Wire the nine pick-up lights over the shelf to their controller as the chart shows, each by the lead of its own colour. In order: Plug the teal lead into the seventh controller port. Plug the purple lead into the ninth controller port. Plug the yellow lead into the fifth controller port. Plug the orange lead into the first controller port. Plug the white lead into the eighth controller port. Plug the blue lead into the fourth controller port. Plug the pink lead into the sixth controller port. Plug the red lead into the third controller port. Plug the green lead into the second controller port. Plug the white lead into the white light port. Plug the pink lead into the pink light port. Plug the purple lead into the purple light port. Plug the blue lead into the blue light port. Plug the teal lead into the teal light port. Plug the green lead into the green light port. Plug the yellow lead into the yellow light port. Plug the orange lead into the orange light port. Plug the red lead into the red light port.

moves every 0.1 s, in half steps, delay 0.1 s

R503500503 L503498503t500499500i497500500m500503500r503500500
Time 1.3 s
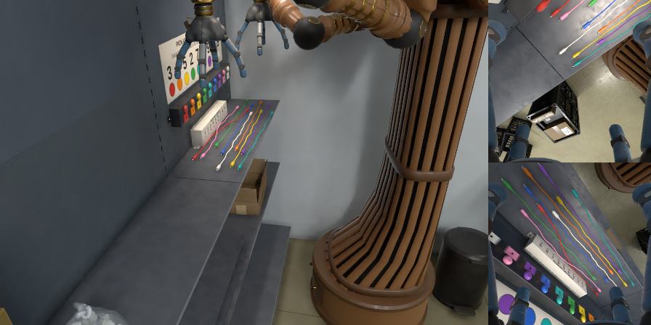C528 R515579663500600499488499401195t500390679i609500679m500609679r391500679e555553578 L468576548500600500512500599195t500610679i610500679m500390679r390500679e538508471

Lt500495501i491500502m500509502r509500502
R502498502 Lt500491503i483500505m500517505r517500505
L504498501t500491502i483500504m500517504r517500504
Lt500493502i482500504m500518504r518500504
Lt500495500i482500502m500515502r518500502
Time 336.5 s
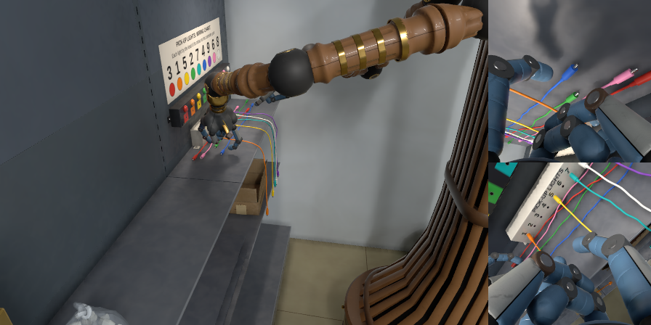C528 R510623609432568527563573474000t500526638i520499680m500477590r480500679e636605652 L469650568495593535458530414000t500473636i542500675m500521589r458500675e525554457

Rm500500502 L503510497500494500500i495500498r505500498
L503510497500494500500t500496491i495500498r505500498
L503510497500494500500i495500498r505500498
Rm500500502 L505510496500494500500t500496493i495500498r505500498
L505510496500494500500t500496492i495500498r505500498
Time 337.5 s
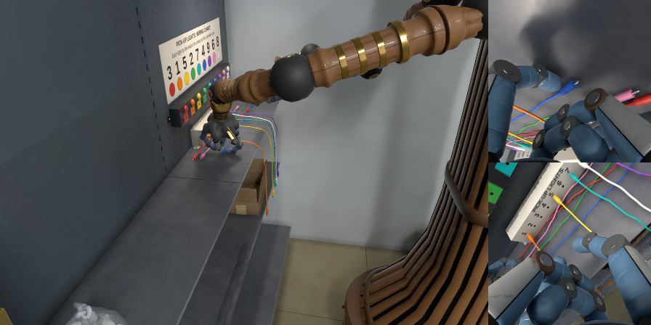C528 R510623609432568527563573474000t500526638i520499680m500477590r480500679e636605652 L469657567491594534469530410000t500473637i527500669m500521588r473500669e526557457

L505508496500494500500i495500497r505500497
L503506497i495500497r505500497
L501504497i496500497r504500497
L501504497t500496491i496500497r504500497
L502506499i496500497r504500497
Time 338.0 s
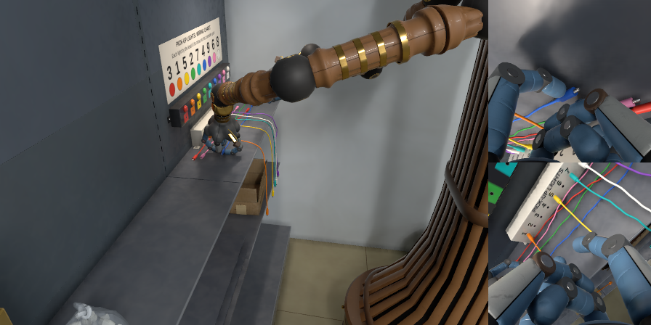C528 R510623609432568527563573474000t500526638i520499680m500477590r480500679e636605652 L470659567490594534472530409000t500473637i519500664m500521589r480500665e526558457

Lt500496492i496500497r504500497
L501502497i496500497r504500497
Li496500497r504500497
Rm500500502 Li496500497r504500497
L504498499t500496494i496500497r504500497
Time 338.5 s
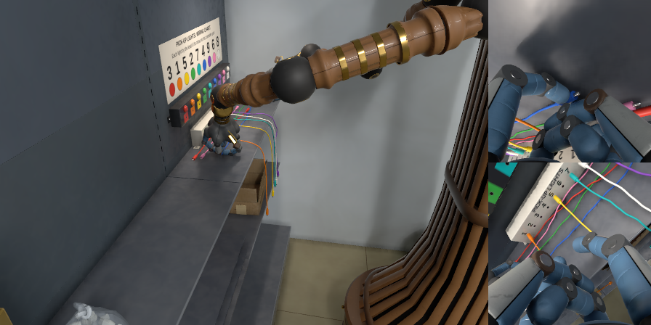C528 R510623609432568527563573474000t500526638i520499680m500477590r480500679e636605652 L469661567490594534472530409000t500473637i513500659m500521589r486500660e527559458

Lm500500504r504500497
Rm500500502 Lt500496494
hold
Lm500500504
L501496497t500496493
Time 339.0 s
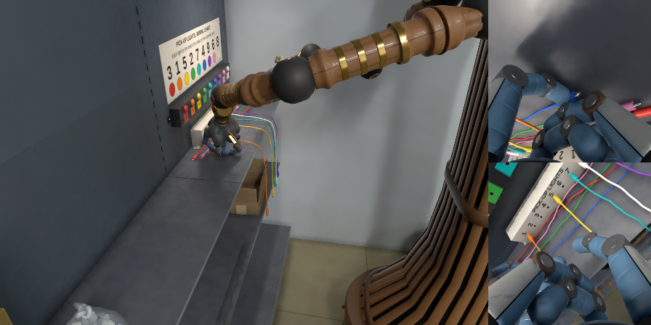C528 R510623609432568527563573474000t500526638i520499680m500477590r480500679e636605652 L470661567490593534472530409000t500472637i513500659m500521590r486500660e527559458

L501492497
Rm500500502 L504488499
Rm500500502 L504486499
L501478491
L498468484500502500500
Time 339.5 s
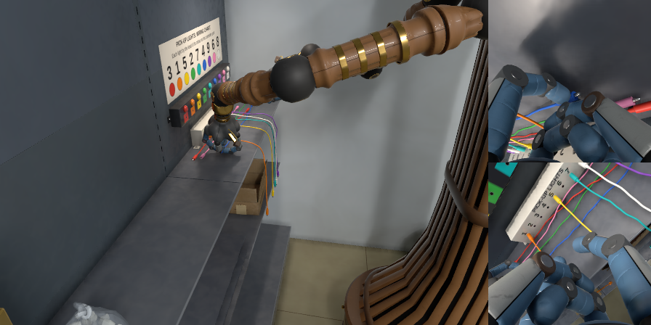C528 R510623609432568527563573474000t500526638i520499680m500477590r480500679e636605652 L470659567490593534472530409000t500472637i513500659m500521591r486500660e526558457

L497468463502510499500e497486474
L497478439502520499500
R498500482502498499500 L493486422503528501500
R494500460502494499500 L492494415503532501500
R487502436501490502500 L491498418502532499500e513514455
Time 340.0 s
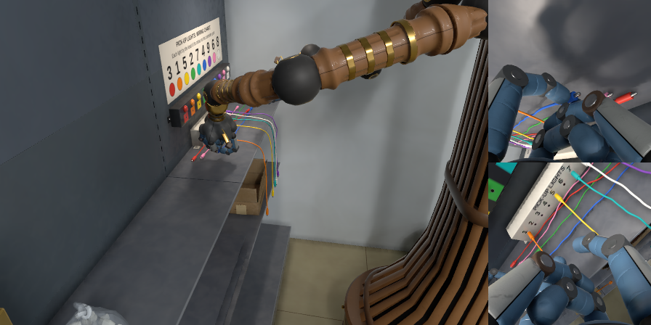C528 R509623607432568527563573475000t500526638i520499680m500477590r480500679e635605652 L468653553495593536457531415000t500472637i513500659m500521590r486500660e527555445

R481504420501486502500 L493502424502532499500e511512466
R480506409501484502500m500500502 L492500433502532499500e509512478
R480504405499484503500 L493498441502532499500e508514486
R479504403499484503500 L493498447502532499500e508512493
R479504403501484504500m500500502 L494498449503530501500e502510499
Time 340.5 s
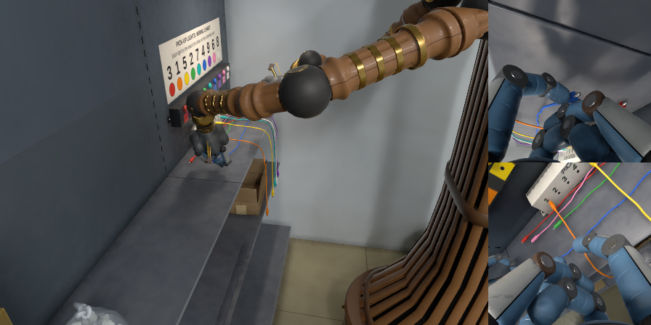C528 R503624583428567517565574484000t500526638i520499680m500477590r480500679e623605645 L465653534506592538433532433000t500472637i513500659m500521590r486500660e530558433

R479504403501482504500 L496498455503532501500e500508506
R479504403499482503500 L496498455502532499500
R478506406499482503500 L494498455500532500500
R478508406499482504500 L494498455501532502500
R477514408499482504500m500500502 L494498455503532501500
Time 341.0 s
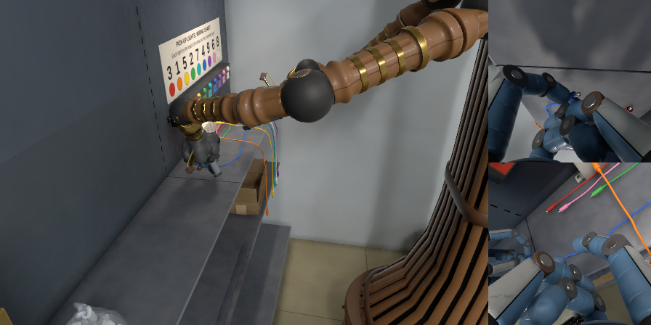C528 R494627553424565505565576496000t500526638i520499680m500477590r480500679e606604633 L463653519518591537414533460000t500472637i513500659m500521590r486500660e531560432

R475524409498480505500m500500502e468502460 L496498455502530499500
R475536413498478507500 L496498459500530500500
R473544420498478507500 L496498461501528502500
R471550427498478507500 L499498468501524502500e491494527
R471554427496476508500 L499498475500518500500
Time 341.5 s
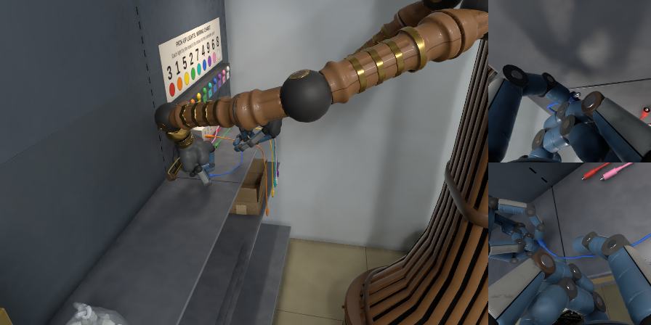C528 R486636530422562492562578507000t500526638i520499680m500477590r480500679e598604624 L461653508527591533407533484000t500472637i513500659m500521590r486500660e530561434

R475552432496478508500 L499496485498510501500
R478546440498480507500 L503496497498504501500
R483538453498482505500
R486528467497488503500
R493514481497492503500m500500502
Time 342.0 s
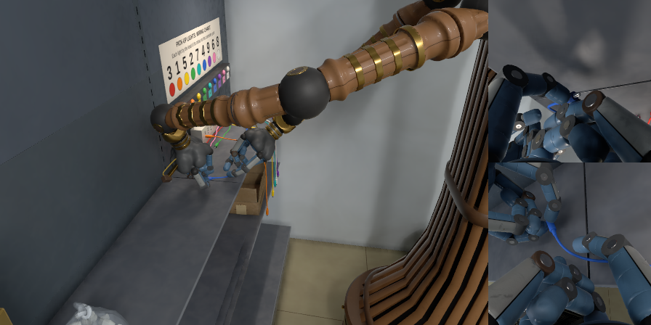C528 R479649512422558477556581517000t500526638i520499680m500477590r480500679e593604615 L461653505529591531406533490000t500472637i513500659m500521590r486500660e530559436

R499504496
hold
Rm500500502
L503498501
hold
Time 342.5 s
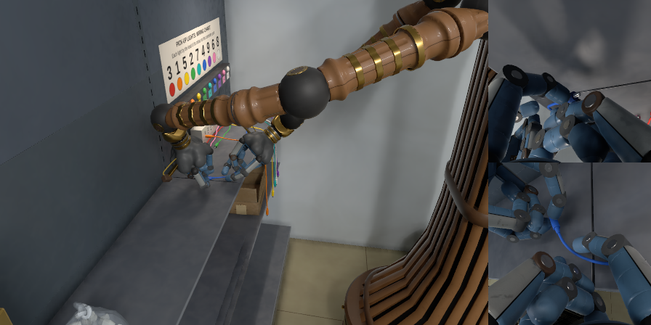C528 R478650511422557475554582518000t500526638i520499680m500477590r480500679e592604614 L461653505529591530406533490000t500472637i513500659m500521590r486500660e530559436

hold
R502496506
Rm500500502
R503498503m500500502
hold
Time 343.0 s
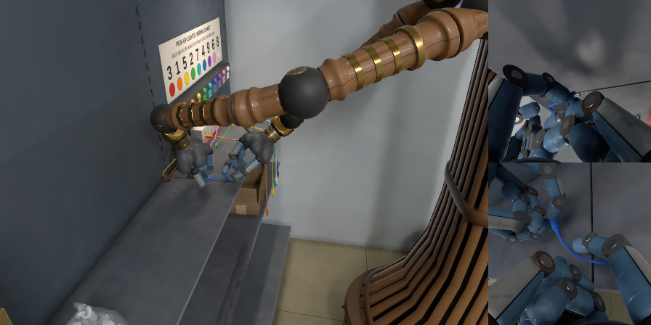C528 R478650511422557475554582518000t500526638i520499680m500477590r480500679e592604615 L461653505529591530406533490000t500472637i513500659m500521590r486500660e530559436

hold
R495494498504504492500t500508486m500501513
R485488495505508485500t500508485
R475484490505508479500t500507485
R470484488507510474500m500501512
R469488486508510476500
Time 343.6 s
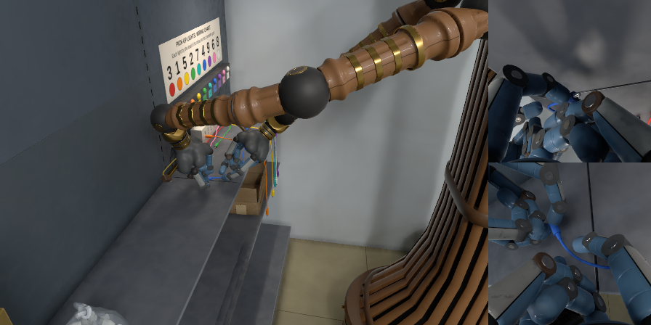C528 R473648510429567481565574517000t500528636i520499680m500476591r480500679e581595608 L461653505529591530406533490000t500472637i513500659m500521590r486500660e530559436

R472496487505508479500
R478506491504506488500
R484512497
R492510501500500500500t500507486m500501512
hold
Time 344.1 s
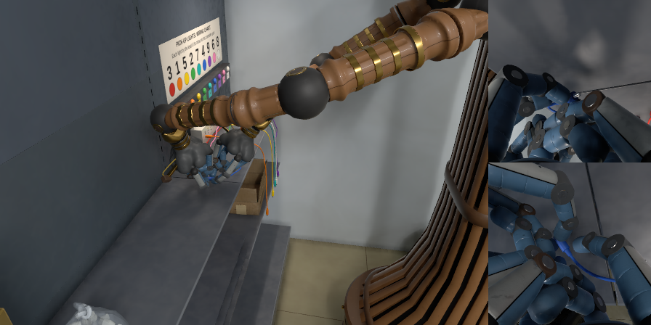C528 R467650507437577488575564516000t500528636i520499680m500476592r480500679e574589600 L461653505529591530406533490000t500472637i513500659m500521590r486500660e530559436

hold
hold
Ri493500499r507500499
Ri491500497
Ri490501497r508500499
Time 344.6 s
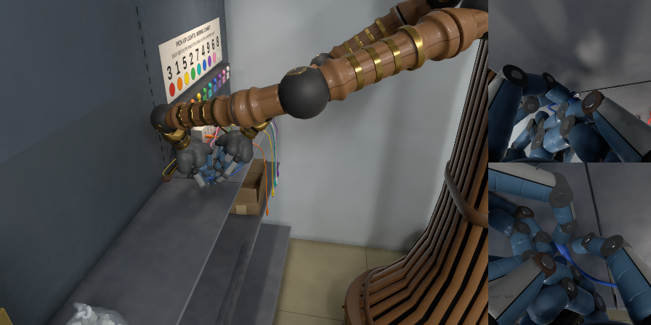C528 R466650507437577487575564516000t500528637i517499680m500476591r483500679e574589599 L461653505529591530406533490000t500472637i513500659m500521590r486500660e530559436

Ri489501495r510500497
Ri491500496r510500496
Ri489500495r512500495
Rt500507487i488500494r512500494
Rt500506486i487500493
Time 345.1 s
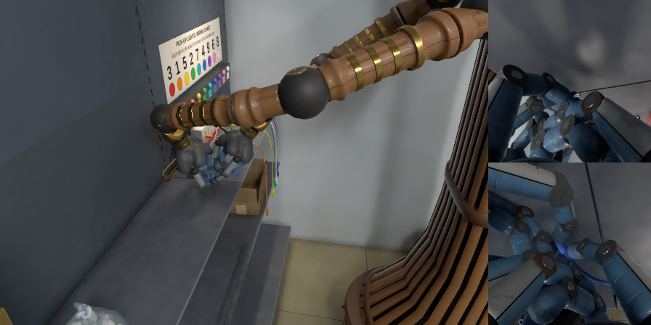C528 R466650507437577487575564516000t500528637i509500678m500476592r488500679e574589599 L461653505529591530406533490000t500472637i513500659m500521590r486500660e530559436

Rt500506485i485500490
hold
Rt500506488m500501512
hold
Li504500503r496500503
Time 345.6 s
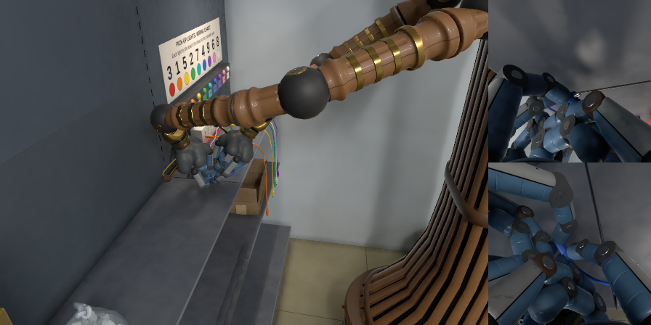C528 R466650507437577487575564516000t500528637i508500677m500476592r488500679e574589599 L461653505529591530406533490000t500472637i513500659m500521590r486500660e529559436

Lt500496494i502500500r498500500
hold
Lt500496494i504500503r496500503
Li504500503r496500503
Lt500496494i504500503r496500503
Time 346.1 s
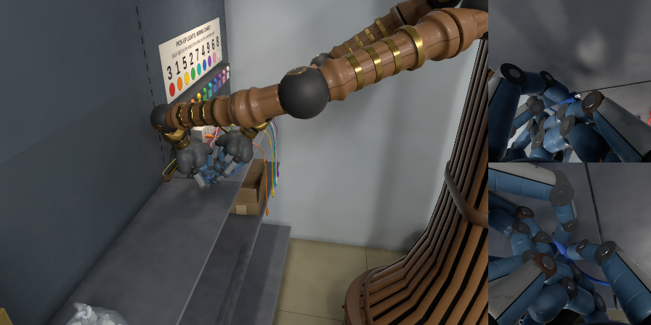C528 R466650507437577487575564516000t500527637i508500677m500476593r488500679e574589599 L461653505529591530406533490000t500471638i516500661m500521590r483500662e530559436

Li504500503r496500503
Lt500496493i504500503r496500503
Lt500496492i504500503r496500503
Lt500496491i504500503m500500505r495500503
Lt500496491i505500503m500500505r495500503
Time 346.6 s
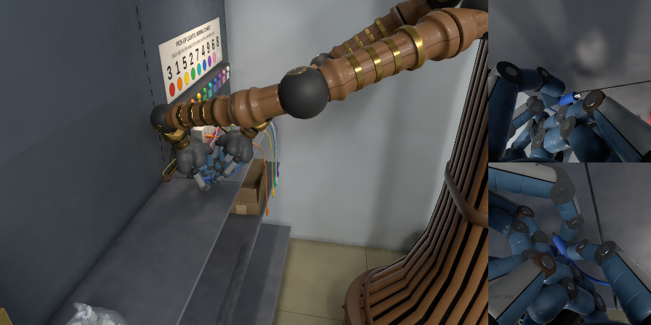C528 R466650507437577487575564516000t500528637i508500677m500476592r488500679e574589599 L461653505529591530406533490000t500471638i522500665m500521588r477500666e530559436

Lt500496491i505500503r495500503
Lt500496492i505500502r495500502
Li505500502r495500502
Lt500496491i505500502m500500504r495500502
L505498502i505500502r495500502
